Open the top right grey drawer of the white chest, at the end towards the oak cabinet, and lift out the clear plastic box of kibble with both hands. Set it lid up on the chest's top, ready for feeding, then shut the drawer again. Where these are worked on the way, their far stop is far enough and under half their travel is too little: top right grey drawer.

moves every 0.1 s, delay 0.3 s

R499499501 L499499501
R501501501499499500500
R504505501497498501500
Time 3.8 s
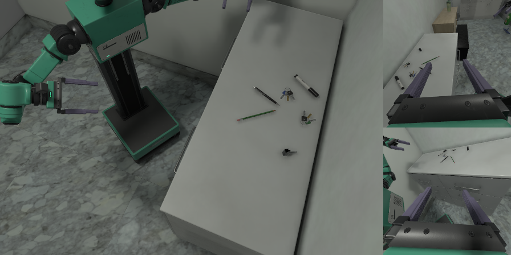C563 R422688373586545523502542409080e339713398 L541676465483543411402502519080e506706538

R509511502493495502500
R515517502489492503490
R519521502486490504500
R520523502485490504495
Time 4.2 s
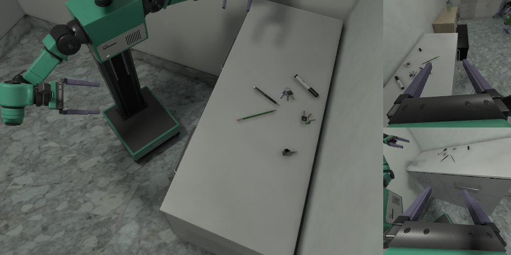C563 R423689373585547523504539408080e339712397 L541676465483543411402502519080e506706538

R520524502485490504500
R520524501485489505496
R521524501485489505500
R521523501485490504495
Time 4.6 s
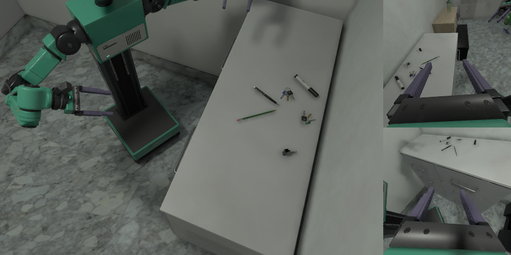C563 R432699373578557525516521404065e339708395 L541676465483543411402502519080e506706538

R521523501485490504500
R521523501485489504496
R521523501485489504500
R521523501485490504495
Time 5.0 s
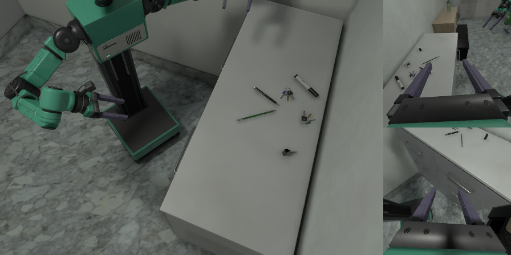C563 R441709373570568523530501405056e344706390 L541676465484543411402502519080e506706538

R520523501485490505500
R520524500485489505496
R521524499485489504500
R521524500485490504495
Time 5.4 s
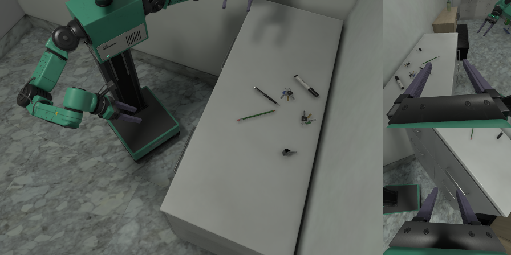C563 R451720374561577518546484413047e355709386 L541676465484543411402502519080e506706538

R521524500485490504500
R522525499485490504496
R522527499485489504500
R523527499485489504495
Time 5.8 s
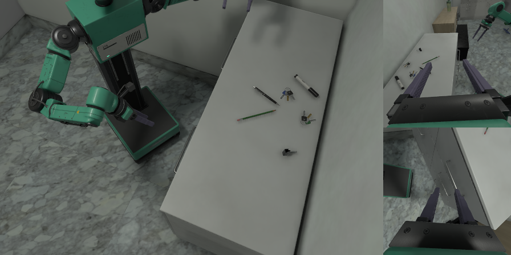C563 R460731373553584510561470427038e364712383 L541676465483543411402502519080e506706538

R524529498485490504500
R525532498485490504497
R527536497486490504500
R528540496488492503500
